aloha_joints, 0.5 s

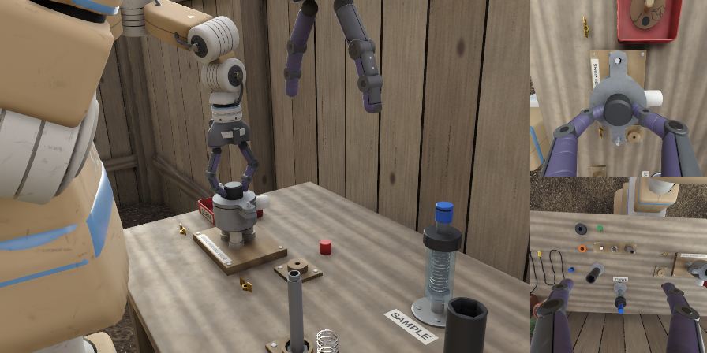R joints 154 14 -123 98 -69 58 77, 344 -177 1216, 0 0 -100, 0 100 0, 126, tips 0 -74 146, 0 74 147. L joints 112 28 -120 100 -67 15 -17, 405 241 961, 0 -1 -100, 100 4 0, 33, tips 0 24 145, 0 -25 146. Torso joints 538. Base. Camera 37 -594 1296, 44 83 -33, 87 -49 -6
[1.949, 0.483, -2.096, 1.754, -1.163, 0.254, -0.296, 0.26, 0.000, 0.024, 0.145, 0.000, -0.025, 0.146, 2.694, 0.240, -2.148, 1.718, -1.202, 1.017, 1.344, 1.00, 0.000, -0.074, 0.146, 0.000, 0.074, 0.147, 0.538, 0.000, 0.000, 0.000]

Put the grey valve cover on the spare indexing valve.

[1.949, 0.483, -2.095, 1.756, -1.163, 0.253, -0.293, 0.32, 0.000, 0.029, 0.146, 0.000, -0.030, 0.147, 2.694, 0.240, -2.149, 1.717, -1.202, 1.017, 1.343, 1.00, 0.000, -0.074, 0.146, 0.000, 0.074, 0.147, 0.538, 0.000, 0.000, 0.000]
